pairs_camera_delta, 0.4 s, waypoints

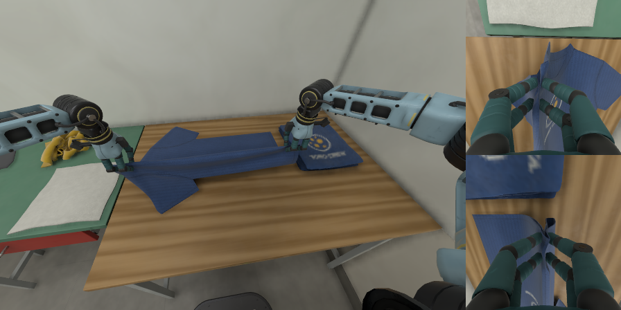R 223 -33 627, -2 59 80, 14 80 -59, 0, tips 19 -6 131, 19 10 131, -19 9 132, -19 -7 131. L -362 30 563, -2 59 81, -14 -80 58, 2, tips 18 4 130, 19 -15 130, -19 -21 129, -19 -3 127. Base. Camera 576, 0 -70 -71

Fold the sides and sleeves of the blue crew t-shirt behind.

R: position x=-3 y=-39 z=-12 rotation rx=+2.3 ry=-0.1 rz=+0.0 thumb thumb_x=+0 thumb_y=+24 thumb_z=-15 index index_x=+0 index_y=-33 index_z=-23 middle middle_x=+0 middle_y=-35 middle_z=-25 ring ring_x=+0 ring_y=+33 ring_z=-24 | L: position x=-3 y=-39 z=-12 rotation rx=+2.2 ry=-0.3 rz=+0.3 grip=-2 thumb thumb_x=+0 thumb_y=-21 thumb_z=-13 index index_x=+0 index_y=+33 index_z=-19 middle middle_x=+0 middle_y=+27 middle_z=-13 ring ring_x=+0 ring_y=-23 ring_z=-18 | base forward=+0 left=+0 turn_left=+0.0
